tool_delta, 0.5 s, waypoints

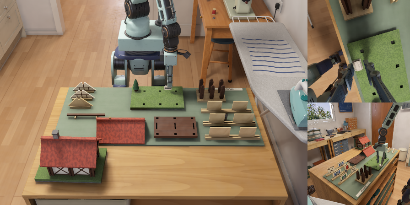R 79 992 1303, 1 100 -2, -2 -2 -100, 31. Base. Camera 1069, 0 66 75, 100 0 0

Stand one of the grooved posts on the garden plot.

R652563447500500500500
